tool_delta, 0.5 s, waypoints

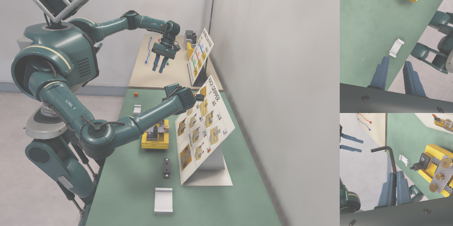R 18 483 883, -23 49 84, 31 85 -41, 4. L -40 471 1170, -31 92 -26, -87 -38 -32, 26. Base. Camera 705, 2 53 85, 100 -5 0

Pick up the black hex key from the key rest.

R523469539524511465496 L534493483490510541500 B500500500
